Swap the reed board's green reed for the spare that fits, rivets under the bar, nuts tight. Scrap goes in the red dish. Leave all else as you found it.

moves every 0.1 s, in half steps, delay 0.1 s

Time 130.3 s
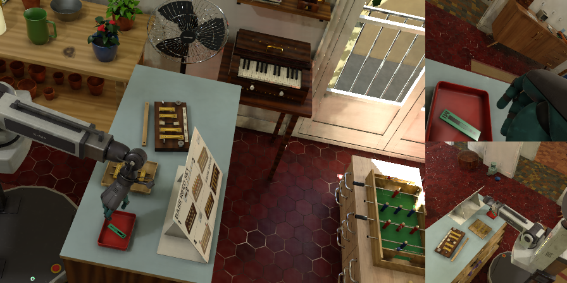C549 R464869474500600500438500422051t518508619i517591619m505557614r491531578l482532570e452817508

Rt501487502i505506500m501535504
Rt501495500i503503499m501518499
Rt499499500
R497498503t498501499i501500500m500499499
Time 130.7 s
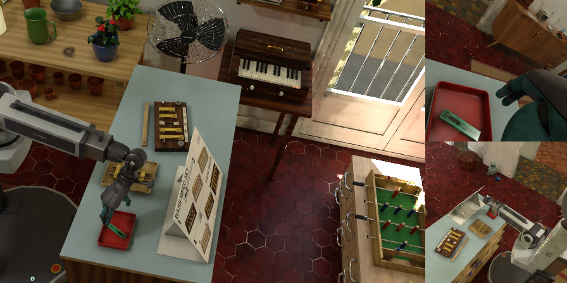C549 R464869474500600500438500422093t517491622i523603619m506603623r491531578l482532570e452817508

R497492503t498505500i500496502m500494500
R499484502t499508499i500493502m500490500
R499488502t499510500i500491503m500489501
Rt500510500i500492502m500489500
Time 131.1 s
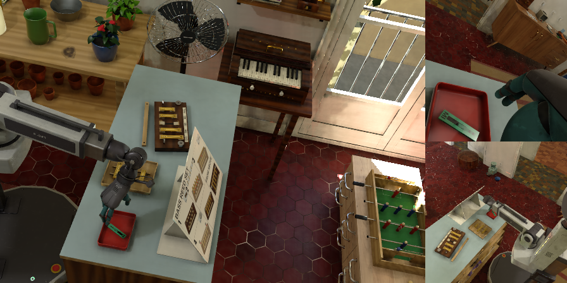C549 R464867474500600500438500422085t515497622i524598621m506596623r491531578l482532570e452815508

Rt500511500i500493502m500489500
Rt500510500i500492501m500489500
Rt500509500i500491501m500489500
Rt500507500i500490500m500489500 B498497501
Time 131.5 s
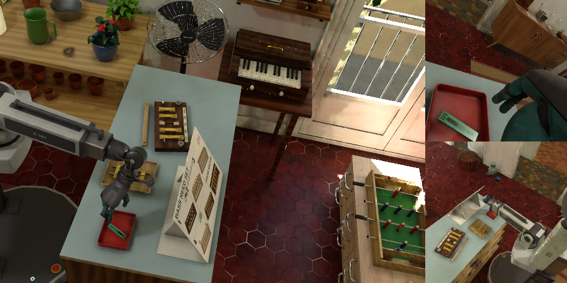C549 R464867474500600500438500422060t515510622i524587623m506582623r491531578l482532570e452815508

Rt500506500i500490500m500489500 B495490502
Rt500506500i500491500m500495500 B492481502
Rt500506500i500491500m500495500 B488473503
Rt500507500 B484466504
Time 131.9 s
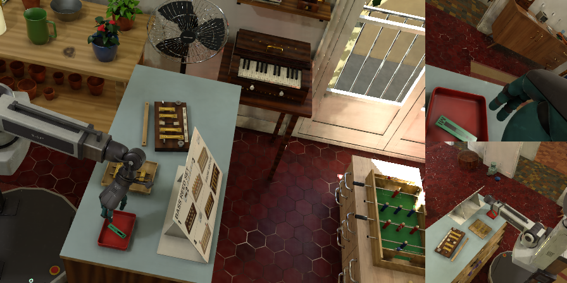C549 R462867469500600500438500421040t515518622i524575623m506571623r491531578l482532570e449815501

Rt500507500i500494500 B481460505
Rt500499500i500495500m500498500r500500499 B479454505
Rt500504498i500494499m500496498r500499497l501499498 B477450506
Rt500502500i500500499m501500500r500500499l500500501 B476448506
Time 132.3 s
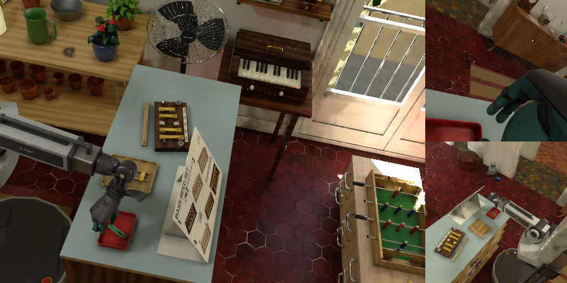C549 R456867453500600500440500420030t515522622i524567623m506567623r491531578l482532570e443816484

Rt500502500i500501500m500501500l500500501 B475447505
Rt500505499i500499500m500499500r500500498l501500499 B474448505
Rt500506498i500497500m500497499r500499496l502499496 B475450505
Rt500501500i500501500m500502500r500500501l500500501 B477454505
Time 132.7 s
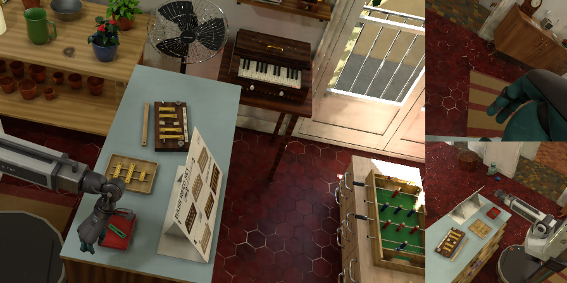C549 R449867433500600500441500419024t515527621i524566623m506566622r491531577l482532569e436816462

B480458505
Rm500503501r500501502l500501502 B484464505
Rl500501501 B489472504
B493481503
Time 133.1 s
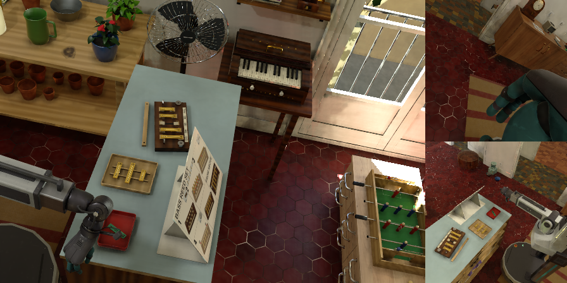C549 R442867417501600500442500419026t515527621i524568623m506568623r491531578l482532570e431817448

B496489502
hold
hold
hold
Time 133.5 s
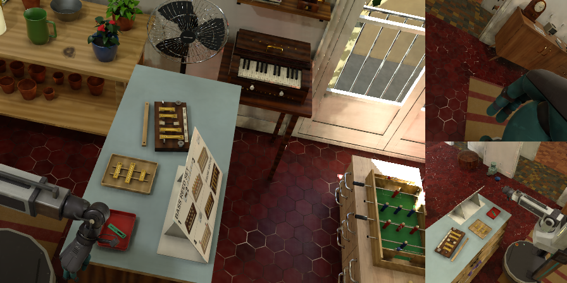C549 R442867414500600500442500418026t515527622i524568623m506568623r491532578l482532570e430817445

R506504528500496500500
R509504559500492500500
R512506587500488500500
R514506601500486500500
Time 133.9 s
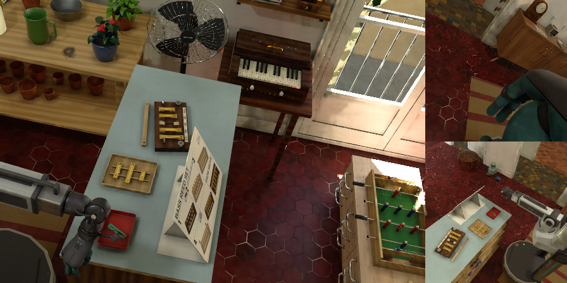C549 R443867422501600499446500416026t515527622i524568623m506568623r491532578l482532570e430817454

R515506609502482501500
R516506611502478501500
R518506612502474501500
R518506612503470500500
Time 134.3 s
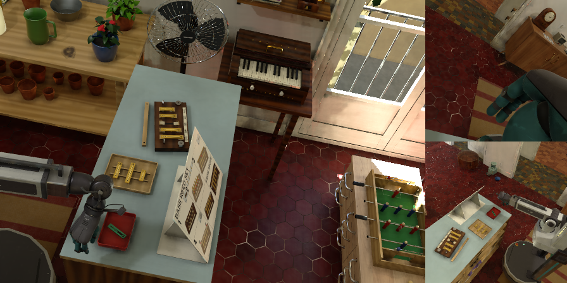C549 R446868445500600499458499409026t515527622i524568623m506568623r491532578l482532570e429817474

R516506611503462500500
R516506611502456501500
R516506611502452501500
R516506611503450500500
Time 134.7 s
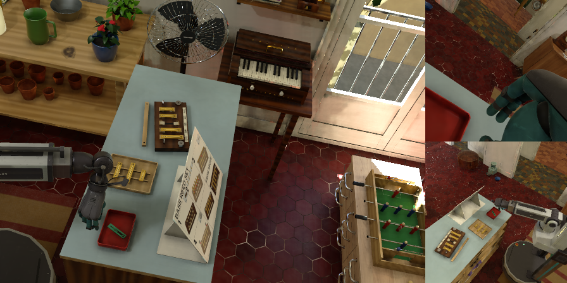C549 R449868468500600499485499401026t515527622i524568623m506568623r491532578l482532570e424818494

R516506611503444500500
R516506611503440500500
R516508611503434500500
R516508611503428500500
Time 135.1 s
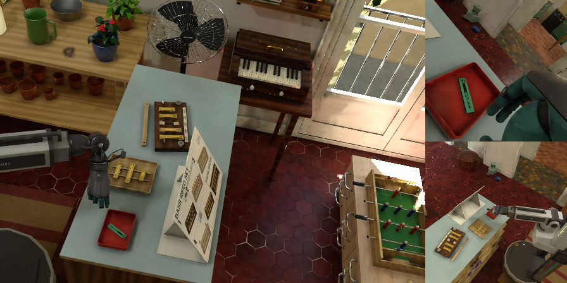C549 R452869492500600499525499403026t515527622i524568623m506568623r491532578l482532570e417818510

R517506609502426501500
R517506609502424501500
R518506612503422500500
R517506609503420500500
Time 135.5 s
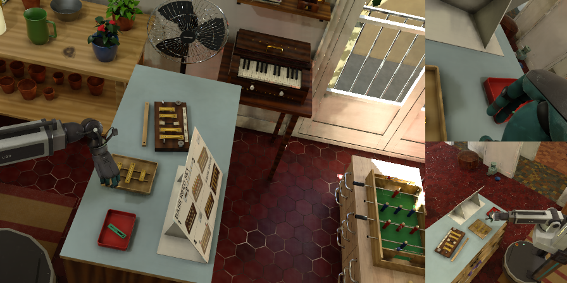C549 R456870515499600499571500429026t515527622i524568623m506568623r491532578l482532570e411819521

R517510603503422500500
R514516591504426498500
R509534556504444498500
R504546521503466500500
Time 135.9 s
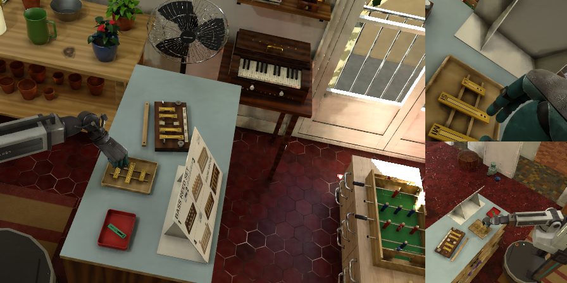C549 R458872535500600499597500475026t515527622i524568623m506568623r491532578l482532570e409821525

R503536503503484500500
hold
hold
hold
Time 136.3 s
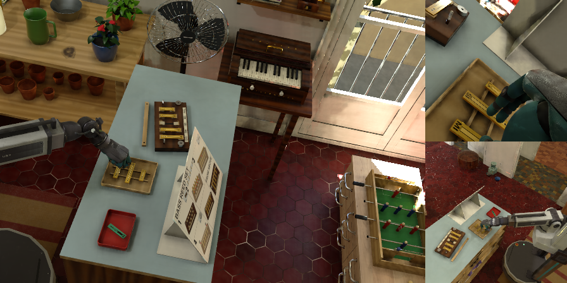C549 R459877537500600500599500486026t515527622i524568623m506568623r491532578l482532570e409825524

hold
R503504497
R504506495
R503506493
hold
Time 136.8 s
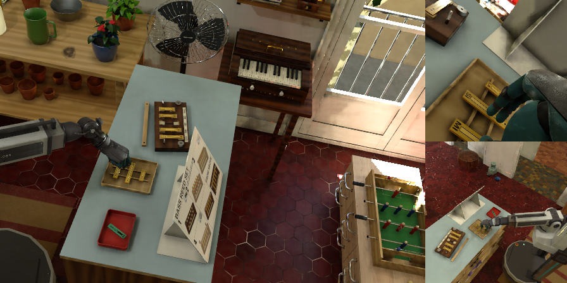C549 R459878536500600500599500485026t515527622i524568623m506568623r491532578l482532570e409825523

hold
hold
R497520500
R494536501
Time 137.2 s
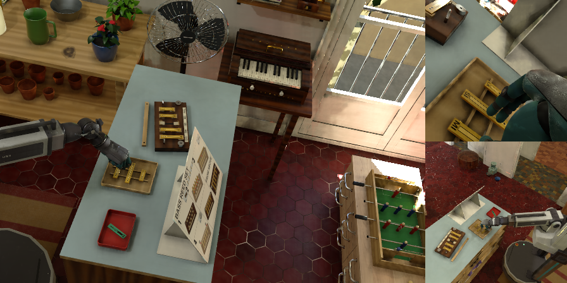C549 R459878536500600500599500485026t515527622i524568623m506568623r491532578l482532570e409826523

R494538501
R498532499
R501530498
R501528498
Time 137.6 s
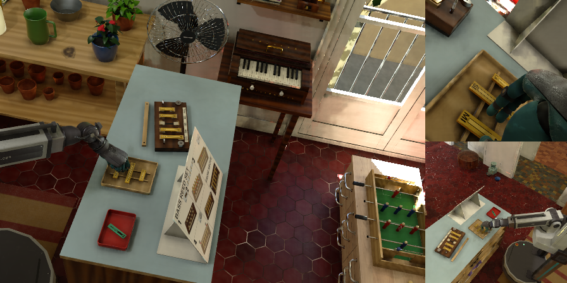C549 R458885536500600500599500486026t515527622i524568623m506568623r491532578l482532570e409832523

R501518498
hold
hold
Rt500501500m500498500
Rt500504500i500496500m500495500
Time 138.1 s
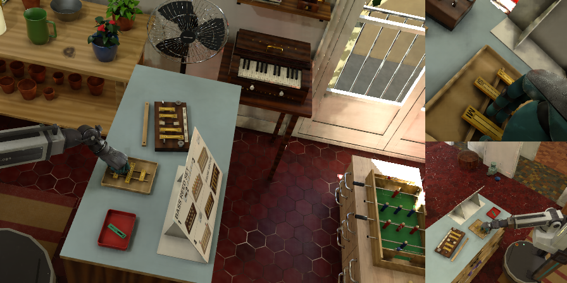C549 R458888536500600500599500485026t515527622i524568623m506568623r491532578l482532570e409833523

Rm500495500
Rt500504500i500496500m500495500
Rt500504501i500496500m500495500
Ri500496500m500495500
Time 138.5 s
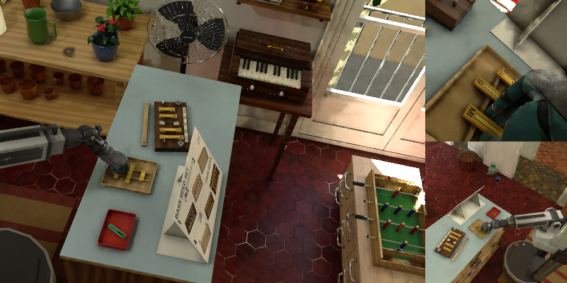C549 R458888536500600500599500485017t515531622i524563623m506562623r491532578l482532570e409833523

Rt500499500i500496499m500499499
Rt500503499i499500500m500498499
Rt500509497i499499500m500496498r500499497l501500499
Rt501511497m500495499r500499496l502499496
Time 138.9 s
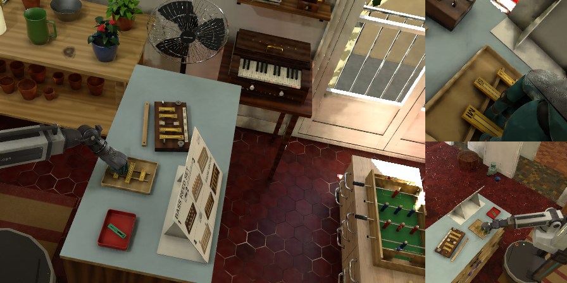C549 R458888536500600500599500485015t515531622i523562623m506561623r491531578l482532570e409833523

Rt501509497i500497499r500499496
Ri500496499m499494498r500499496l501499496
Rr500499496l501499496
Rt500508498r500499496l501499496
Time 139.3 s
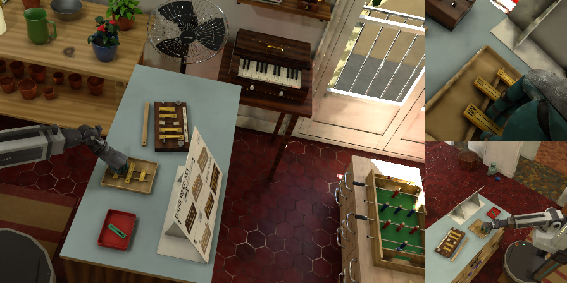C549 R458888536500600500599500485014t516532622i524562623m506561623r492530573l483531564e409833523

Rm500495498r500499496l501500496
Rr500499496
Rr500499496
hold
Rr500500497l500500499
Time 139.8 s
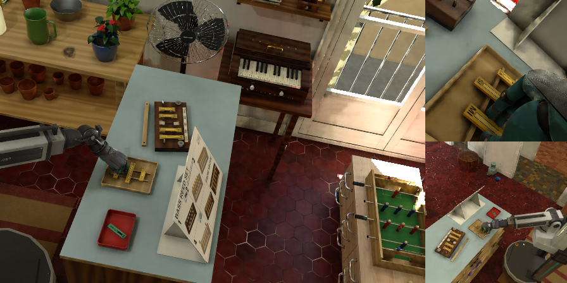C549 R458888536500600500599500485014t516532622i524562623m506561623r492529568l483531559e409833523

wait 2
R501500498r500500497
R501496498
R501492498
R503488500
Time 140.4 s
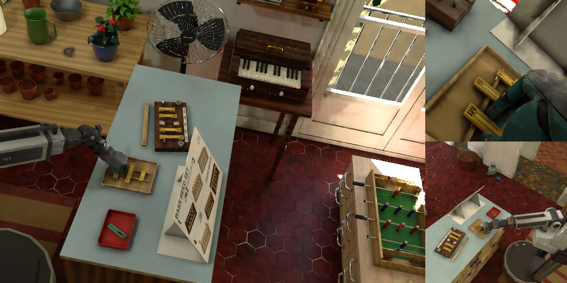C549 R458887536500600500599500485014t516532622i524562623m506561623r492529566l483531558e408832523

R503476500
R503462497
R501444496
R501432498
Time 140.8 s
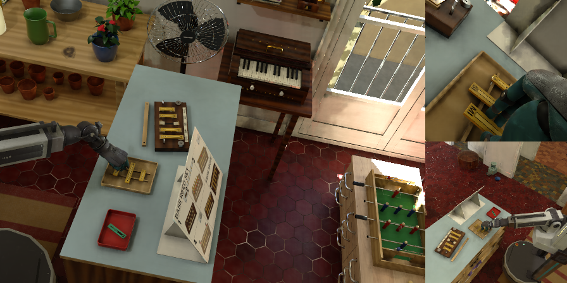C549 R458880536500600500599500485014t516532622i524562623m506561623r492529566l483531558e408825523

R503436500
R503452500
R501474498
hold
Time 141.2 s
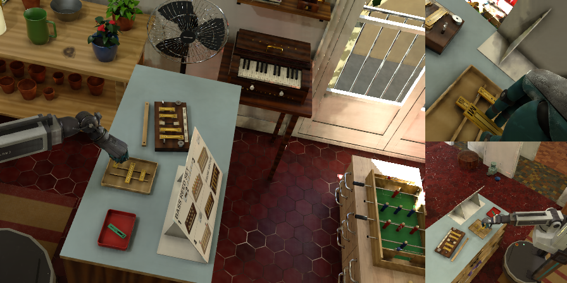C549 R458868536500600500599500485014t516532622i524562623m506561623r492529566l483531558e408817523

hold
hold
B501502500
B505510500
B511521500
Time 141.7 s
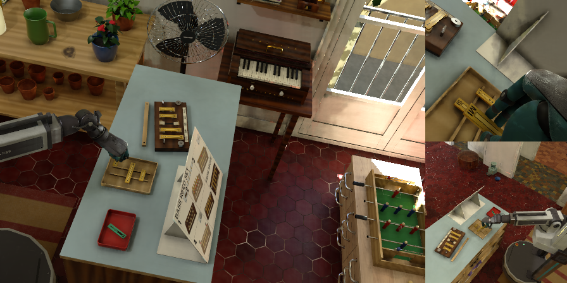C549 R458867537500600500599500485014t516532622i524562623m506561623r492529566l483531558e409817525

B518533500
B523542500
B527550499
B529555499
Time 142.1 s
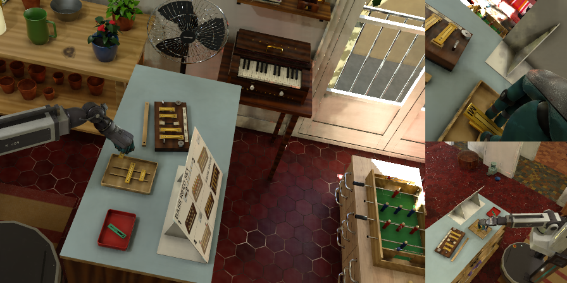C549 R465868552500600501599500486014t516532622i524562623m506561623r492529566l483531558e416817542

B530558499
B530558499
R492498507498500499500 B530556499
Rt499508497 B528551500
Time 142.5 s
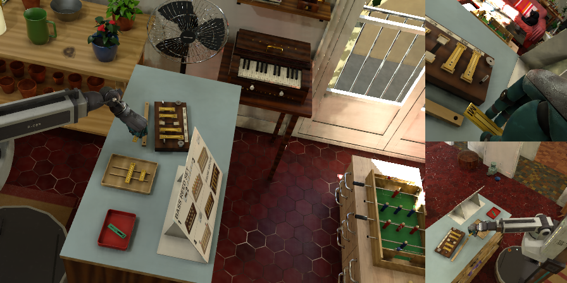C549 R476868576500600501599500485014t516532622i524562623m506561623r492529566l483531558e425816568

B524545500
B520536500
B514525500
B508513500
